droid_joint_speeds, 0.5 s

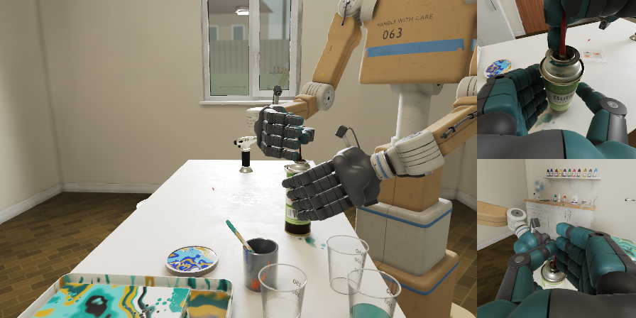R joints 22 7 63 97 -65 -8, 614 -16 238, 37 93 -6, 93 -37 6, 0, tips 0 -11 178, 43 10 183, 14 10 183, -14 10 183, -43 10 183. L joints 28 4 50 72 -61 -1, 620 13 104, 33 -82 -46, -93 -37 0, 59, tips 0 52 180, 43 -32 183, 14 -32 183, -14 -32 183, -43 -32 183. Torso joints 643. Camera 1227 492 365, -62 -75 -22, -77 64 -1

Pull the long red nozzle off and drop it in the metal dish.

[-0.01, 0.00, 0.05, -0.01, 0.00, 0.04, 1.00, 0.000, 0.000, 0.000, 0.000, 0.000, 0.000, 0.000, 0.000, 0.000, 0.000, 0.000, 0.000, 0.000, 0.000, 0.000, 0.00, 0.00, 0.00, 0.00, 0.00, 0.00, 0.72, 0.000, 0.000, 0.000, 0.000, 0.000, 0.000, 0.000, 0.000, 0.000, 0.000, 0.000, 0.000, 0.000, 0.000, 0.000, 0.000]
